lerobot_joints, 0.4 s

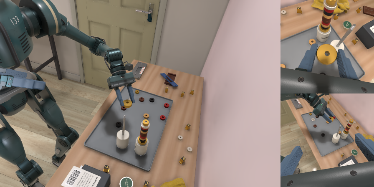R joints 58 46 -24 131 -86 79 -14, 378 -88 428, 31 77 -56, 94 -18 28, 110. L joints 24 46 -24 117 -130 64 7, 519 200 199, 64 -40 -66, -52 -85 1, 41. Torso joints 415. Base. Camera 804 -300 758, -31 69 -66, 86 49 10
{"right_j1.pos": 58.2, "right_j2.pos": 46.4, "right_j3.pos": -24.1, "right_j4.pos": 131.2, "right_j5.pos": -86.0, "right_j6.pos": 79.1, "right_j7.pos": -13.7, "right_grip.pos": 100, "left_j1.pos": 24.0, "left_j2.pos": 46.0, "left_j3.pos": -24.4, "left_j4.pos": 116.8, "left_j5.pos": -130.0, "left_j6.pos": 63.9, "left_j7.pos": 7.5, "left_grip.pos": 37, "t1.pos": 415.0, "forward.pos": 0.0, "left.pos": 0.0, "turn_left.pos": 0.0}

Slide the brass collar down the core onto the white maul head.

{"right_j1.pos": 58.2, "right_j2.pos": 46.4, "right_j3.pos": -24.1, "right_j4.pos": 131.2, "right_j5.pos": -86.0, "right_j6.pos": 79.1, "right_j7.pos": -13.7, "right_grip.pos": 100, "left_j1.pos": 33.2, "left_j2.pos": 41.3, "left_j3.pos": -28.0, "left_j4.pos": 117.2, "left_j5.pos": -127.8, "left_j6.pos": 70.8, "left_j7.pos": 7.3, "left_grip.pos": 30, "t1.pos": 415.0, "forward.pos": 0.0, "left.pos": 0.0, "turn_left.pos": 0.0}
